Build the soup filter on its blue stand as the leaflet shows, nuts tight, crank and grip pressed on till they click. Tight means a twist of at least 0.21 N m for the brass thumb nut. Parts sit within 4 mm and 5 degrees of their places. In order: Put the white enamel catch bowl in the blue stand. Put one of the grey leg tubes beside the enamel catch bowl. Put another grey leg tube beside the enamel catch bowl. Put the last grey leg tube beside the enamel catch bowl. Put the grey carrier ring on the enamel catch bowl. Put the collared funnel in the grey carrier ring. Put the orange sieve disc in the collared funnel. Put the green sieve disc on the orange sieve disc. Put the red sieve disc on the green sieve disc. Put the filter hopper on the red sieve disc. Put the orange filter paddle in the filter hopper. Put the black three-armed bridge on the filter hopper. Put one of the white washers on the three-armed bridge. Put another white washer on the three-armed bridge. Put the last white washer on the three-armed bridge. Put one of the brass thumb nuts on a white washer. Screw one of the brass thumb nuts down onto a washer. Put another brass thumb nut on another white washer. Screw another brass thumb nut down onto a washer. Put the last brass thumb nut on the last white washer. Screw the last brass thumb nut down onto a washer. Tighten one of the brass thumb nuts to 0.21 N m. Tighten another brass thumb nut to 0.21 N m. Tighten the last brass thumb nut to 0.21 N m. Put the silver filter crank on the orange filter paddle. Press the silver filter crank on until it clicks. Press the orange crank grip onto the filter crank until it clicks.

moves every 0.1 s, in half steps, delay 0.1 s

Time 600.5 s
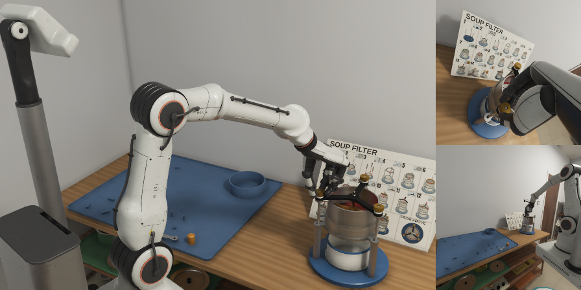C525 R572691569500600501591500542020t519538676i534578678m508581679r486561579l469560572e466592491

Rt501499500i499502500m500502500
Rt501498500i500503500m500503500
Rt501493500i501515500m501514499r500500504l500500503
Rt501491500i500518500m501517499r500496508l501497507
Rt501496500m500512499r500498505l502495506
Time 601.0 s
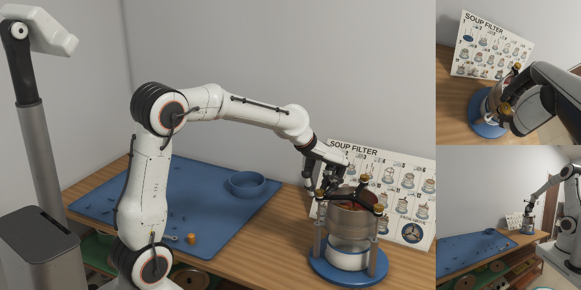C525 R572691569499600501591500542030t520534676i534585678m509586678r486561580l468560573e466592491

Rt501501500i499505500r500498508l501498506
Rt501504500r500499507l500501504
Rt500504500l500501504
hold
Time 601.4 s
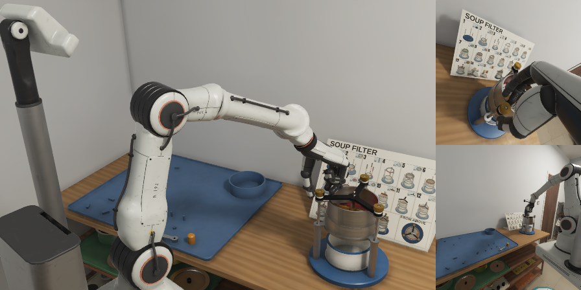C525 R572691569499600501591500542045t521532676i534598678m509598677r486557592l469557582e466592491

Rr500500501l501499501
Rl501499501
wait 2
R498498499500490500500
R498494499500476500500
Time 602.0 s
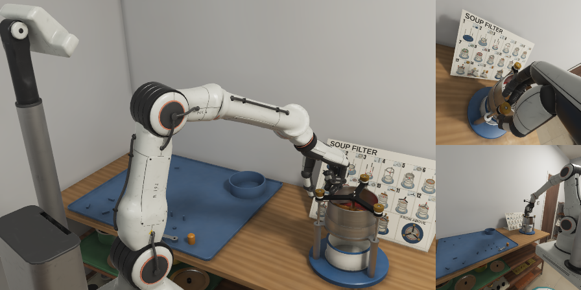C525 R572691569499600501590500543043t521534676i533598678m509598677r486557594l470556584e466592491

R498492499500466500500
R498490499502464501500
R498490499502464501500
R496490498502464501500
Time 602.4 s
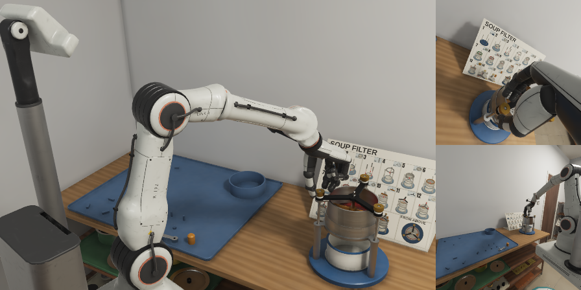C525 R572689569500600500575500566043t521534676i533598678m509598677r486557594l470556584e468592490

R498492499502464501500
R498492499502464501500
R499492497502464501500
R498490499502464501500
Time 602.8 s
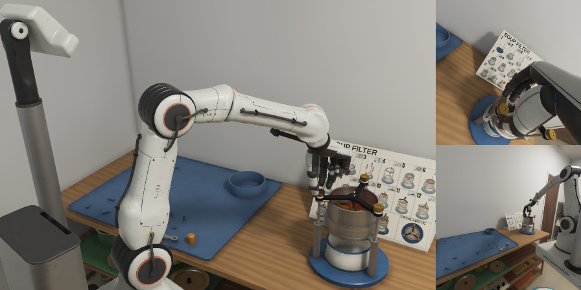C525 R572688569500600500554500584043t521534676i533598678m509598677r486557594l470556584e471593490

R498490499502464501500
R498490499502464501500
R496490498501464503500
R496492498499464502500
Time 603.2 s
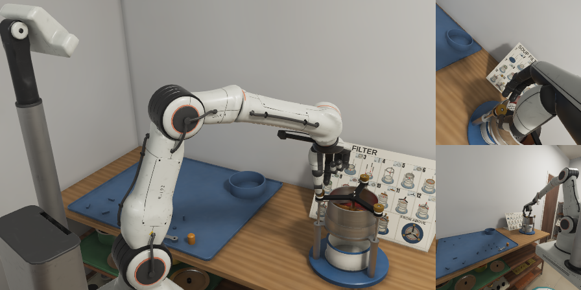C525 R571686570501600500529499596043t521534676i533598678m509598677r486557594l470556584e476595492

R498492499499464502500
R498492499501464503500
R499494497501474503500
R499496497499488502500
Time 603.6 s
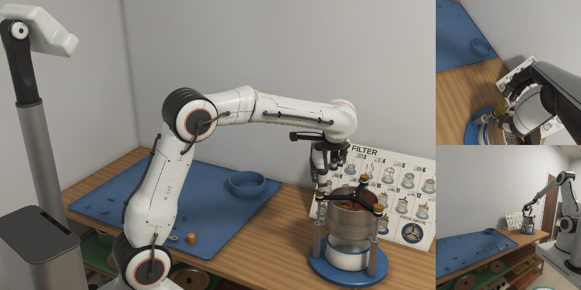C525 R571685570500600500506500600043t521534676i533598678m509598677r486557594l470556584e482597493

hold
hold
R498500499
R498508499
R496518498
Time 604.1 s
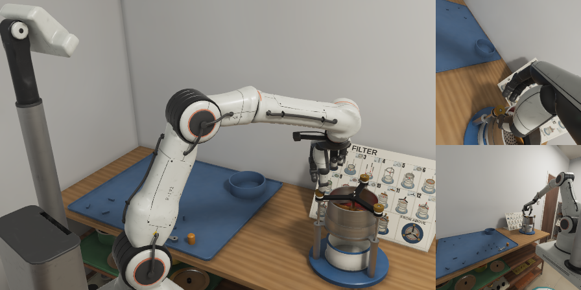C525 R571685570500600500503500600043t521534676i533598678m509598677r486557594l470556584e484598494

R497524497
R497522497
R498516499
R498510499
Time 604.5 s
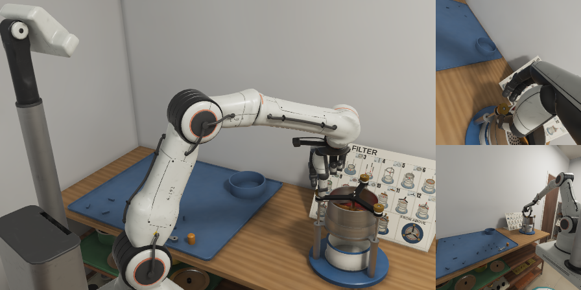C525 R571690570500600500503500600043t521534676i533598678m509598677r486557594l470556584e485598495

R496504498
hold
R499498497
hold
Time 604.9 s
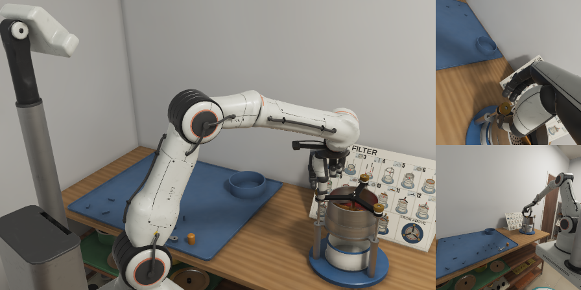C525 R571691570500600500503500600043t521534676i533598678m509598677r486557594l470556584e485598495

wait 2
Rt500503500i500496500m500496500
hold
Rt500503500i500496500m500496500
Rt500503500i500496500m500496500
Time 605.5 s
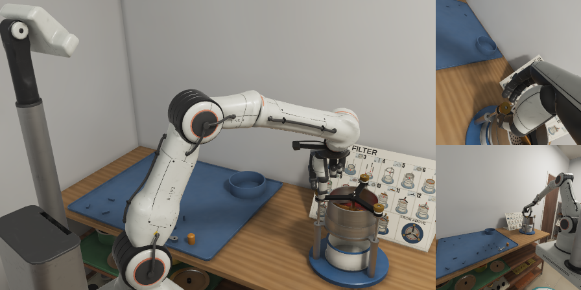C525 R571691570500600500503500600038t521536676i533595678m509595677r486557594l470556584e485598495

Ri500496500m500496500
Rt500498500i500496500m500496500
Ri500496500m500496500
Ri500496500m500496500
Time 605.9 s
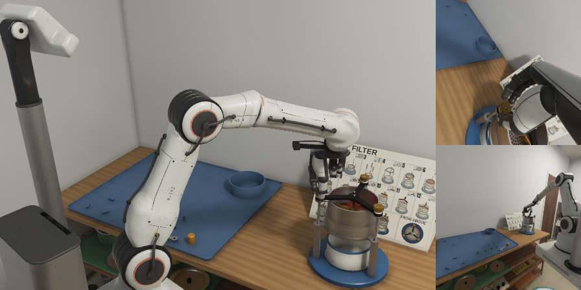C525 R571691570500600500503500600032t521537676i533590678m509590677r486557594l470556584e485598495

Ri500496500m500496500
Ri500496500m500496500
Ri500496500m500496500
Ri500495500m500496500
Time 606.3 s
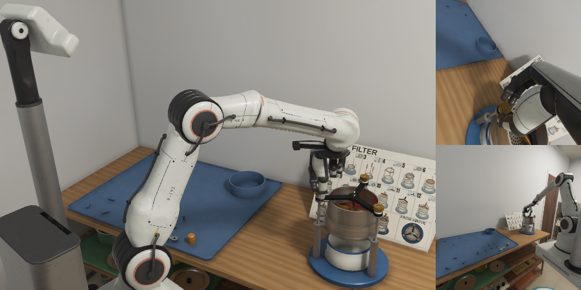C525 R571691570500600500503500600028t521536676i534584678m509585678r486557594l470556584e485598495

Ri500495500m500496500
Ri500495500m500496500
Ri500495500m500499500
Rt501509499i499497499m500497499r500500499l500500499
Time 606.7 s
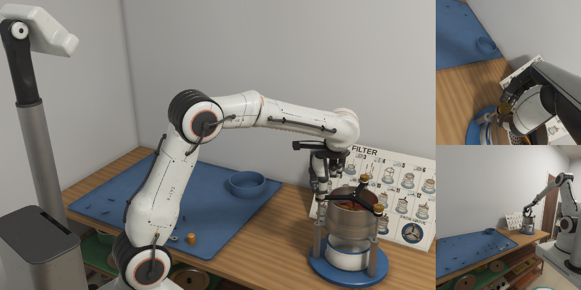C525 R571691570500600500503500600023t521536676i534579678m509581678r486557594l470556584e485598495

Rt502521496i498492496m500492496r500500496l500501497
Rt503532491i497486494m499486493l501501496
Rt502525493i497488495m499488494r500500496l501501496
Rm499489494r500500496l501501497
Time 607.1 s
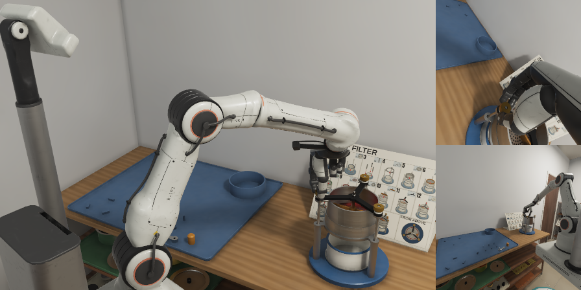C525 R571691570500600500503500600017t521540676i534578678m508580677r486557590l470557581e485598495

Rt503527491i497486494m500487493r500500496l501501497
Rt504530490i497485494m500486493r500501496l500501497
Rt504532489i497484493m499485492r500501496l500501497
R498498499500506500500r500501496l500501497
